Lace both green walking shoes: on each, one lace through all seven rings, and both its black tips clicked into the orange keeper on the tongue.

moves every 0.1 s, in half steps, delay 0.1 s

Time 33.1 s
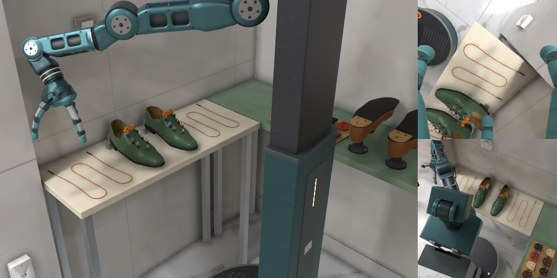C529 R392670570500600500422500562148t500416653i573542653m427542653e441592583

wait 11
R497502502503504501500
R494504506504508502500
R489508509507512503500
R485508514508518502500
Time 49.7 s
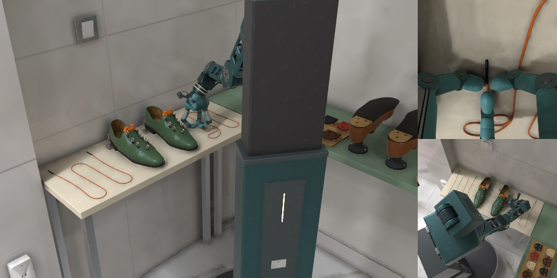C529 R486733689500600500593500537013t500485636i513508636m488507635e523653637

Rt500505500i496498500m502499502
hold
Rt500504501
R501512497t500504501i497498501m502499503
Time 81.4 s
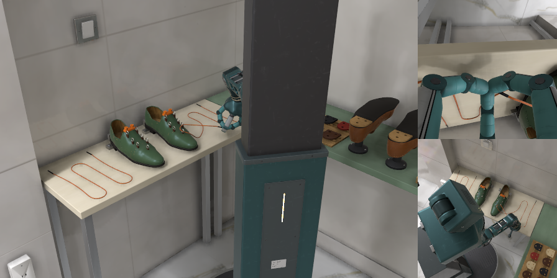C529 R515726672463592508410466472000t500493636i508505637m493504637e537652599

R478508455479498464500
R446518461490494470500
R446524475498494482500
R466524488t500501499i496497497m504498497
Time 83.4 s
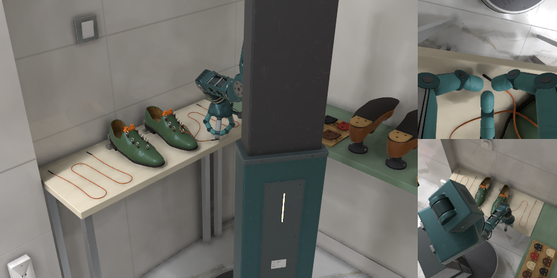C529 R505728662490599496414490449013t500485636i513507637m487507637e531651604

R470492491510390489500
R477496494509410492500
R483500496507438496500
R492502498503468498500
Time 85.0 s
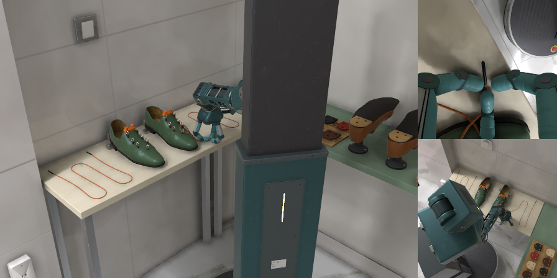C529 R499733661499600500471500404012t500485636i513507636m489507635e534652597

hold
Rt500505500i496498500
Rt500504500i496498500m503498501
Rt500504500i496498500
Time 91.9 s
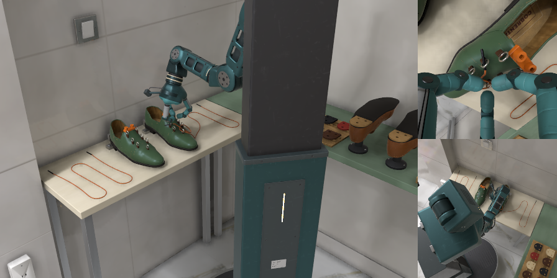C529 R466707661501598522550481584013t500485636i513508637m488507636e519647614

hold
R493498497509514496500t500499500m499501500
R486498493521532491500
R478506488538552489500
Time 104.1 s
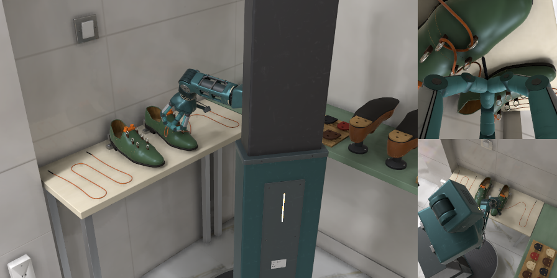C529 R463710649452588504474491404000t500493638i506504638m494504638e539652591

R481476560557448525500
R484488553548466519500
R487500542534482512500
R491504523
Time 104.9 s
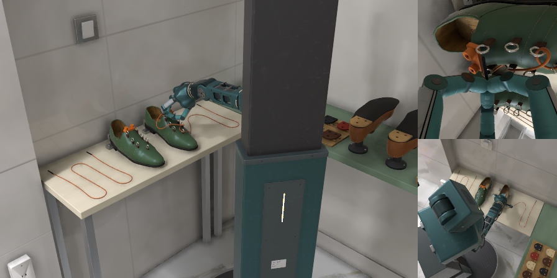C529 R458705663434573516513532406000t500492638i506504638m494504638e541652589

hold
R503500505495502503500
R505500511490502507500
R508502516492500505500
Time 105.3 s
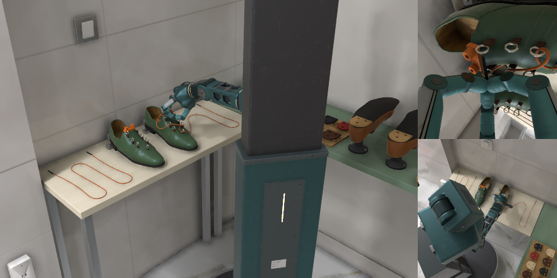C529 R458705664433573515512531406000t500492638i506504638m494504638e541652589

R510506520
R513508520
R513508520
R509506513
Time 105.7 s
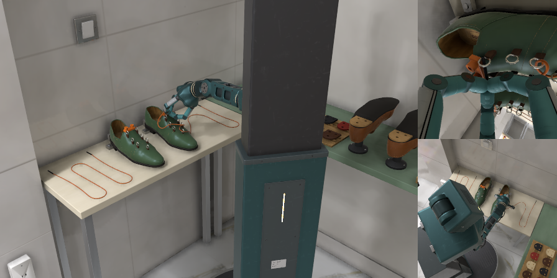C529 R460706667431571513511528405000t500492638i506504638m494504638e539652591

hold
R501500502
hold
hold
hold
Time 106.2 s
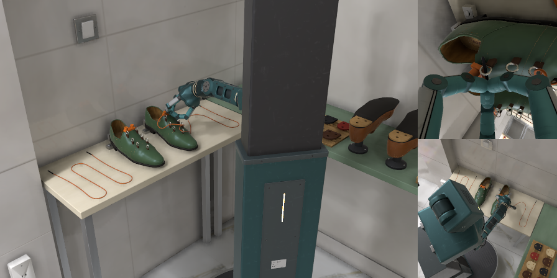C529 R461707669431572513511528405000t500492638i506504638m494504638e539652592

Rt500503497i497498496m503498496
R499498498t500497498i502501498m498501498
Rt500493498i506503498m494503498
Rt500493499i506504499m494504499
hold
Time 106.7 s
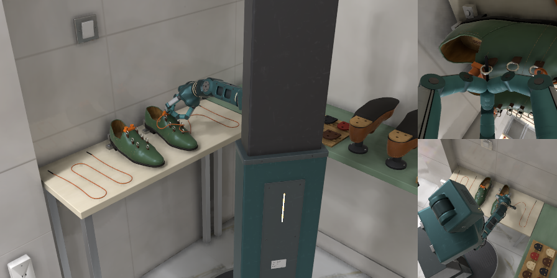C529 R461706669431572513511528405004t500489636i508505636m492505636e539652592

hold
hold
hold
hold
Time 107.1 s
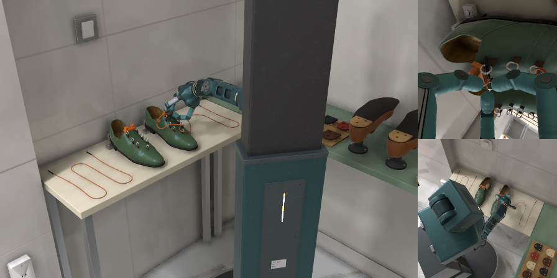C529 R461707669431572513511528405014t500485636i513507636m487507636e539652592

hold
R508492497
R517482496
R520476494
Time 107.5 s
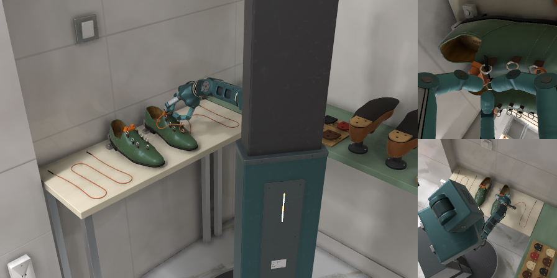C529 R462706669431572513511528405014t500485636i513507636m487508636e539652592

R520478494
R512486497
hold
hold
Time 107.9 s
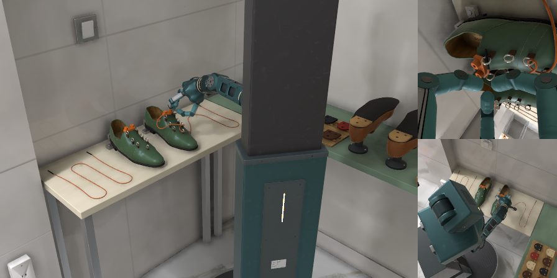C529 R465702668431572513511528405014t500485636i513507636m487508636e541652588

hold
hold
R506500506482508502500t500499500i501500500
R510504515464516504500
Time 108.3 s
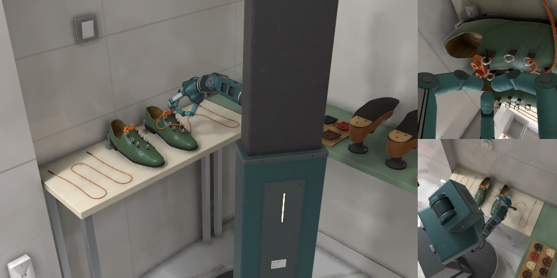C529 R465702668431572513511528405014t500485636i513507636m487508636e541652588

R510514527439528506500
R509524532421542506500
R509528537411552503500
R511526536412558500500
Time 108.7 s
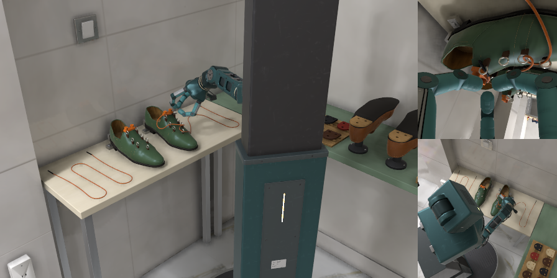C529 R467704672429571498492490401015t500484636i514508636m487508636e536652597

R504524528421554496500
R495524515438544492500
R487520501463526495500
R482512490
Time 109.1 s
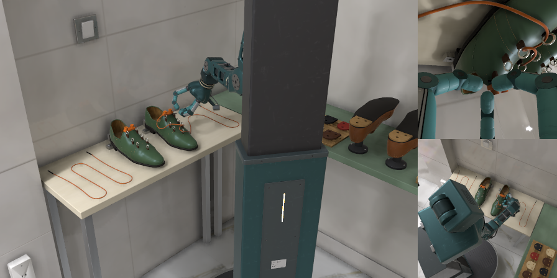C529 R468710677427567486459442430015t500484636i514508636m487508636e529649613

R486506490
Rt500503500i498499500m502499500
Rt500505501i496498501m504498501
hold
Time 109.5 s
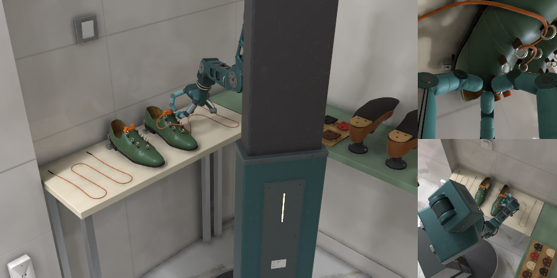C529 R465711676427567485456438435014t500485636i513507636m487507636e528648615

R498500501t500505500i496498500m504498500
Rt500505499i496498500m505497499
Rt500505499i500500501m501500499
R498502501t500500499i499500500m502499499
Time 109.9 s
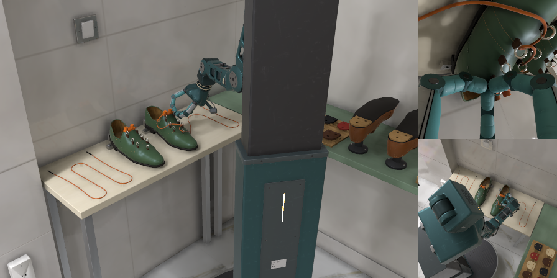C529 R466711676427567485456438435004t500491636i510505636m491505637e528648615

R504506509502502496500t500503497i493496495m508495494
R509510518503502493500t500508493i487493489m514492488
R512512523505504492500t500511491i484490485m518490483
R512510523506504494500t500510492m516491485
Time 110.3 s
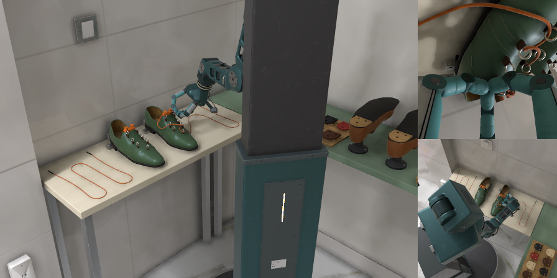C529 R466712677428569487454439435001t500493635i508505636m492505637e528648616

R510504515t500508494i487493489m513492489
R504500507t500505497i491495493m510494493
Rt500503499i494497496m506496496
Rt500501500i497498498m504498498
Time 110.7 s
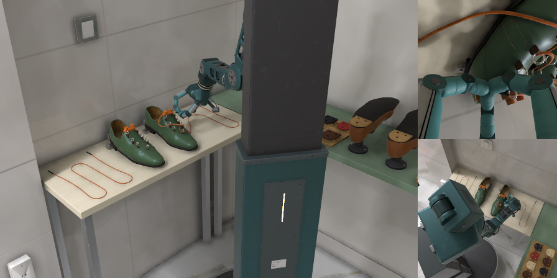C529 R468714681430571489452442434000t500494634i508505636m492505636e527647617

R502500499499502498500i497498497
R513506501494508494500i496498497
R529512500488516489500m505497497
R546516497482526483500
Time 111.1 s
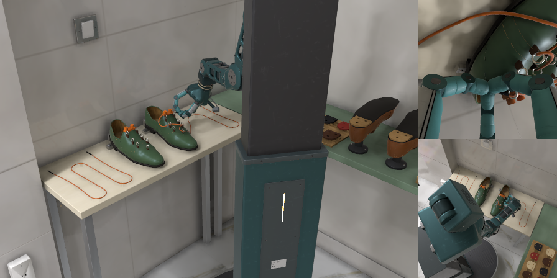C529 R469714681431572490449442436000t500493635i508505636m492505637e527647617

R556520490479534478500
R560520483479536478500
R561520480480536480500
R560520478483534480500
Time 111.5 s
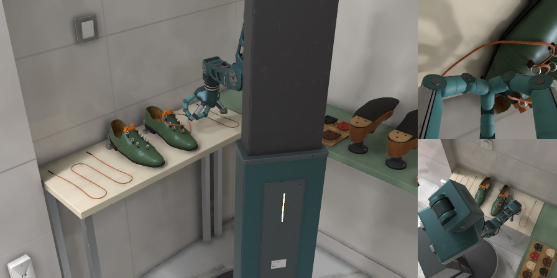C529 R480718679439579494430443457000t500493635i508505636m492504637e528648616

R560520478484532479500
R560520478485530481500
R560520475486530483500
R559518474490530485500
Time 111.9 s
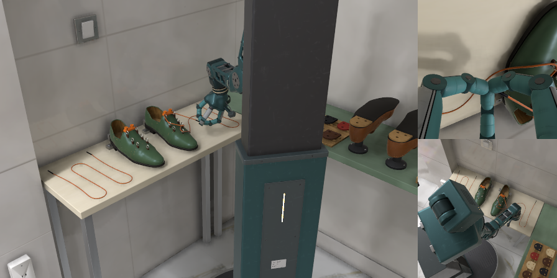C529 R492722675450586497415450482000t500493635i508505636m492504637e530649613

R561516473492530484500
R559516469492528484500
R558514468494528483500
R555514464494528480500
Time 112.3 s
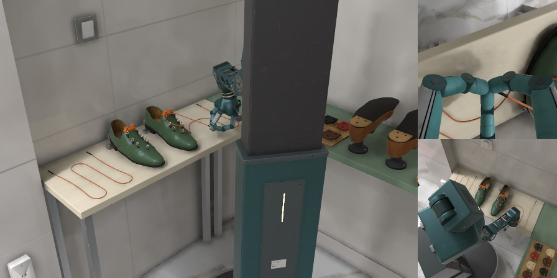C529 R505726669459591501409459504000t500493635i508505637m492504637e533650609

R547510462495526477500
R519502459494524473500
R487496461495520470500
R457500478495512474500
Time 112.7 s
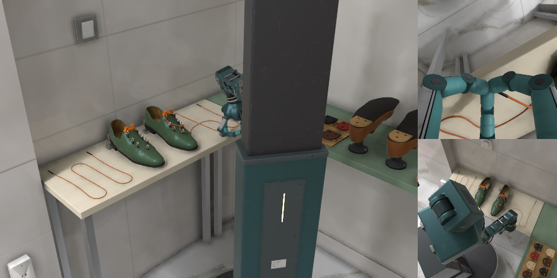C529 R514728662475597504406475523000t500493635i508505637m492504637e535651603

R444510494495506482500
R448518505
R466522506498500497500
R485516503t500499500i498499498m502499498
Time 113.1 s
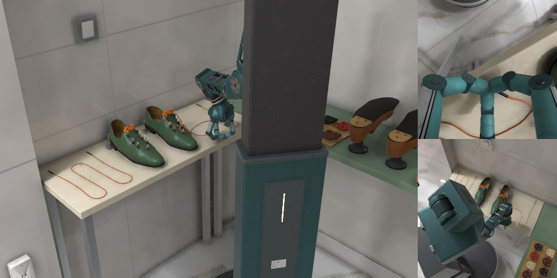C529 R505730659489599503405489529000t500493635i508505637m492504637e528650609

R496506500t500495501i502501499m498501499
Rt500493501i504502500m495503500
Rt500494501i505503500
hold
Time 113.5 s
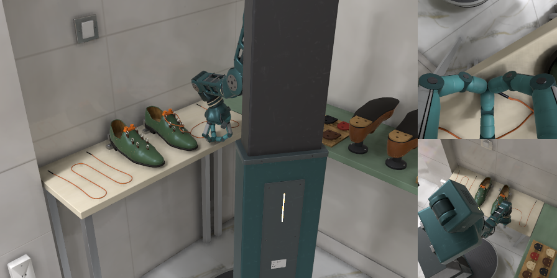C529 R503732659489599503405489529006t500489636i510506636m490505636e526649611

Ri502501500
hold
hold
hold
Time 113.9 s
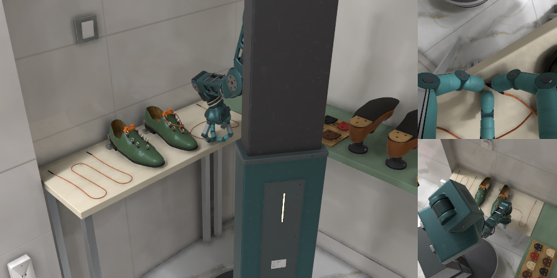C529 R503732659489599503405489529013t500486636i513508636m487507637e526649611

R498486501500492500500
R495474503501478497500
R484478505501444494500
R476490506503410491500
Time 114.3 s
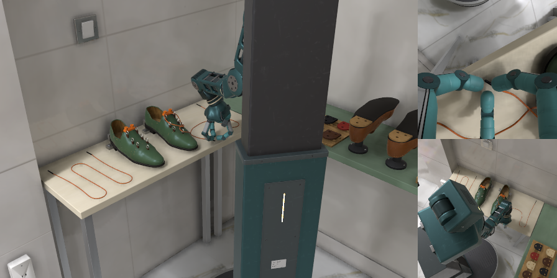C529 R503729660490599502403489522013t500486636i513508636m487507637e527649610

R469494508502390489500
R470492510504390488500
R478494507503412491500
R483500504503438493500
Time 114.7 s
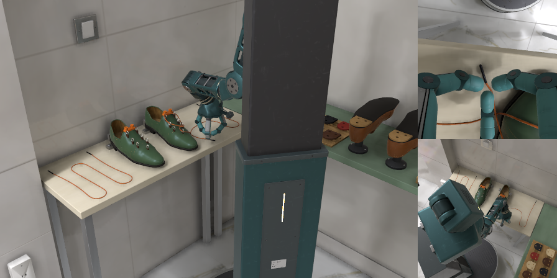C529 R498727661497600499411497455013t500486636i513508636m487507637e526650607

R491502501501468497500
hold
hold
hold
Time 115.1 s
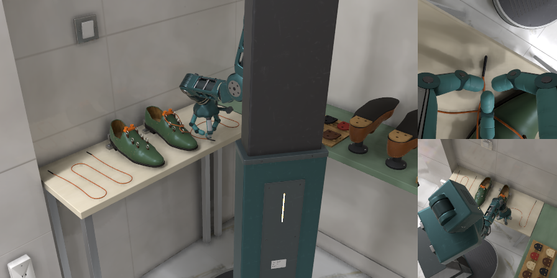C529 R496727662500600499427500431013t500486636i513508636m487507637e526650604

R502508506501510502500
R504518509502518503500
R504524509501522502500
R502524506499518498500
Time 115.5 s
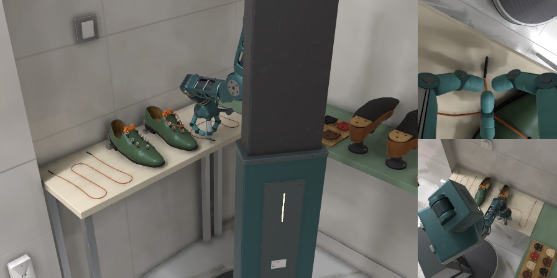C529 R496729663499600500423499436013t500486636i513508636m487507637e526650606

R499520503
R500516500
hold
hold
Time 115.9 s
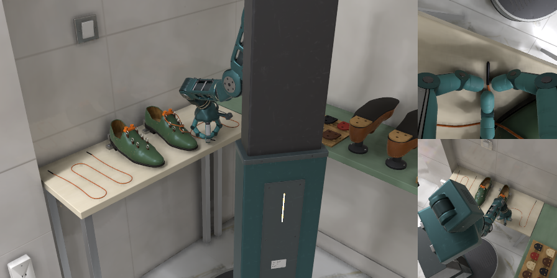C529 R496733664500600500418499442013t500486636i513508636m488507635e523649609

Rt500503500i498499500m501500502
Rt500505500i496498500m503498501
Rt500505500
Rt500505500i496498500m503498501
